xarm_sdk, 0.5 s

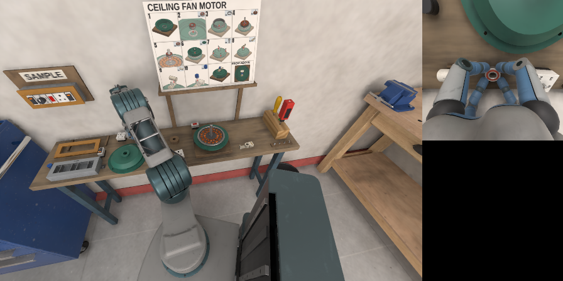R 504 -480 18, 0 -1 -100, 93 -38 0, 30, tips 0 -22 157, 22 0 157, 0 27 157, -27 0 157. Base. Head -78 48. Camera -44 86 707, 14 -66 -74, -98 -21 0
arm.set_servo_cartesian([503.6, -480.1, 17.5, 179.8, 0.4, 67.7])
arm.set_gripper_position(159)
arm.move_thumb(0.0, -21.8, 156.8)
arm.move_index(22.1, 0.0, 156.8)
arm.move_middle(0.0, 27.2, 157.3)
arm.move_ring(-26.8, 0.0, 157.4)
base.move(0.0, 0.0, 0.0)
head.move(-77.9, 47.6)

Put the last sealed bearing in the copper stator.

arm.set_servo_cartesian([491.2, -476.7, 54.8, 177.5, 2.5, 67.6])
arm.set_gripper_position(80)
arm.move_thumb(0.0, -17.1, 154.7)
arm.move_index(14.9, 0.0, 153.7)
arm.move_middle(0.0, 17.5, 153.8)
arm.move_ring(-16.7, 0.0, 153.6)
base.move(-0.2, 0.0, 0.0)
head.move(-77.8, 47.6)
